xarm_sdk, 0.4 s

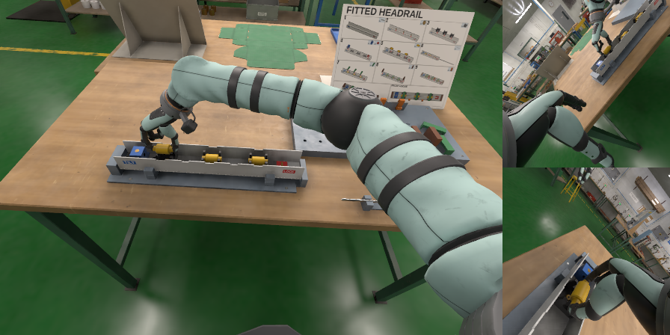R 589 36 55, 0 -1 -100, 34 94 -1, 26, tips 13 13 104, 13 64 105, 5 38 53. L 423 338 132, 0 0 -100, -90 43 0, 81, tips 13 10 103, 18 -89 104, 3 -90 105. Base. Head -18 42. Camera 146 -24 466, 61 -23 -76, -30 -95 5
right.set_servo_cartesian([589.4, 35.7, 55.3, -179.6, 0.2, 159.8])
right.set_gripper_position(269)
right.move_thumb(13.3, 12.5, 104.3)
right.move_index(13.2, 63.5, 105.2)
right.move_middle(5.2, 37.8, 53.2)
left.set_servo_cartesian([423.5, 337.8, 132.3, 180.0, 0.1, -115.2])
left.set_gripper_position(850)
left.move_thumb(12.7, 10.4, 103.3)
left.move_index(17.8, -89.0, 104.3)
left.move_middle(3.5, -89.5, 105.3)
base.move(0.0, 0.0, 0.0)
head.move(-17.9, 41.8)

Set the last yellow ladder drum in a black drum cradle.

right.set_servo_cartesian([591.1, 36.2, 48.6, -180.5, 0.1, 160.3])
right.set_gripper_position(106)
right.move_thumb(14.3, 23.6, 102.6)
right.move_index(14.2, 52.3, 103.3)
right.move_middle(5.2, 37.9, 53.1)
left.set_servo_cartesian([423.4, 338.0, 132.3, 180.0, 0.1, -115.2])
base.move(0.0, 0.2, 0.0)
